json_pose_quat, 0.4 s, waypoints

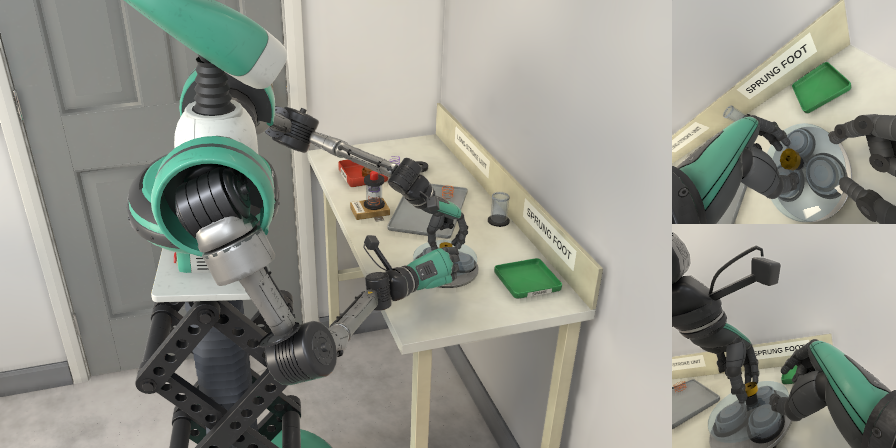R 476 126 87, 42 78 -46, 85 -16 50, 21, tips 16 22 124, 15 72 126, 7 44 74, -10 40 66, -21 39 59. L 498 211 68, -1 -3 -100, -96 -30 1, 42, tips 15 -18 124, 24 -75 126, 6 -75 125, -10 -40 66, -22 -39 60. Base. Camera 165 -1260 1020, 4 86 -51, 100 -7 -3
{"right": {"position": [0.476, 0.126, 0.087], "rotation": [0.123, -0.569, -0.637, -0.505], "gripper": 0.021, "thumb": [0.016, 0.022, 0.124], "index": [0.015, 0.072, 0.126], "middle": [0.007, 0.044, 0.074], "ring": [-0.010, 0.040, 0.066], "little": [-0.021, 0.039, 0.059]}, "left": {"position": [0.498, 0.211, 0.068], "rotation": [0.012, 0.805, -0.593, 0.005], "gripper": 0.042, "thumb": [0.015, -0.018, 0.124], "index": [0.024, -0.075, 0.126], "middle": [0.006, -0.075, 0.125], "ring": [-0.010, -0.040, 0.066], "little": [-0.022, -0.039, 0.060]}, "base": [0.000, 0.000, 0.000]}

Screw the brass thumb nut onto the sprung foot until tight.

{"right": {"rotation": [0.124, -0.569, -0.637, -0.506], "ring": [-0.010, 0.040, 0.065]}, "left": {"position": [0.497, 0.211, 0.067], "rotation": [0.009, 0.984, -0.177, -0.001], "thumb": [0.014, -0.018, 0.124], "little": [-0.021, -0.039, 0.060]}}
